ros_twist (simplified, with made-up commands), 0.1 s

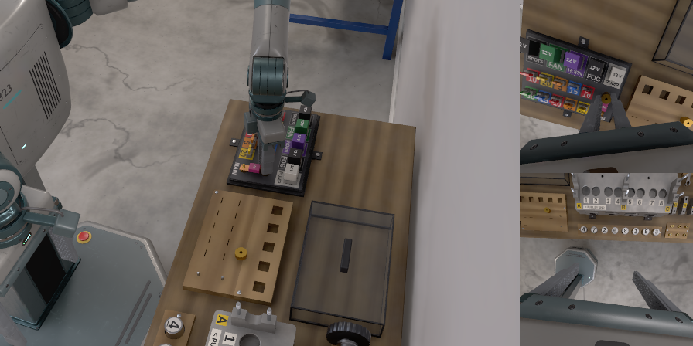R 382 -366 316, 0 0 -100, 0 -100 0, 128. L 530 190 35, -1 -1 -100, 54 -84 0, 22. Camera 798 -664 1085, -20 60 -77, 95 32 0

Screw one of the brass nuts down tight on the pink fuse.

right_twist: {linear: {x: -0.001, y: -0.001, z: 0.000}, angular: {x: 0.00, y: 0.00, z: 0.00}}
right_gripper: {position: 0.128}
left_twist: {linear: {x: -0.003, y: 0.001, z: 0.004}, angular: {x: 0.00, y: -0.01, z: -2.08}}
left_gripper: {position: 0.000}
